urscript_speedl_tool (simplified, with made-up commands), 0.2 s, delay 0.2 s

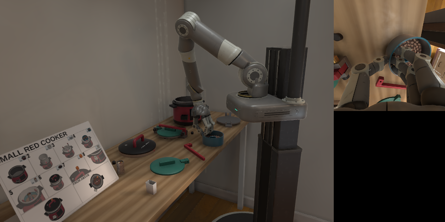R 200 554 1394, 16 98 -14, 74 -21 -63, 0, tips 0 -13 174, 30 16 178, 0 7 177, -30 17 178. Base. Camera 607, -1 28 96, 100 5 0

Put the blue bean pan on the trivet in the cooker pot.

speedl(in_tool([0.000, 0.007, -0.029, -0.15, 0.02, 0.01]), a=5)
rq_move(255)
set_thumb([0.000, 0.000, 0.000])
set_index([0.000, 0.000, 0.000])
set_middle([0.000, 0.000, 0.000])
set_ring([0.000, 0.000, 0.000])
set_base([0.000, 0.000, 0.00])
